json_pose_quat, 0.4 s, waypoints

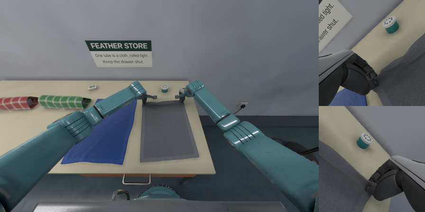R 652 -150 842, -1 -1 -100, 100 9 -1, 0, tips 15 44 122, 17 60 125, 3 56 123. L 634 100 844, -1 0 -100, -100 -9 1, 2, tips 15 -42 122, 19 -61 125, 4 -59 125. Base. Head 0 49. Camera 142 0 1372, 66 0 -75, 0 -100 0
{"right": {"position": [0.652, -0.150, 0.842], "rotation": [0.000, -0.676, -0.737, 0.005], "gripper": 0.000, "thumb": [0.015, 0.044, 0.122], "index": [0.017, 0.060, 0.125], "middle": [0.003, 0.056, 0.123]}, "left": {"position": [0.634, 0.100, 0.844], "rotation": [0.006, 0.737, -0.676, -0.003], "gripper": 0.002, "thumb": [0.015, -0.042, 0.122], "index": [0.019, -0.061, 0.125], "middle": [0.004, -0.059, 0.125]}, "base": [0.000, 0.000, 0.000], "head": [0.002, 0.851]}

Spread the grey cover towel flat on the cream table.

{"right": {"position": [0.631, -0.152, 0.885], "rotation": [0.012, -0.682, -0.732, 0.011], "gripper": 0.001, "thumb": [0.019, 0.066, 0.110], "index": [0.020, 0.039, 0.117], "middle": [0.005, 0.050, 0.121]}, "left": {"position": [0.612, 0.099, 0.886], "rotation": [0.007, 0.730, -0.683, -0.007], "gripper": 0.000, "thumb": [0.019, -0.067, 0.110], "index": [0.020, -0.039, 0.116], "middle": [0.004, -0.050, 0.121]}, "head": [0.011, 0.849]}
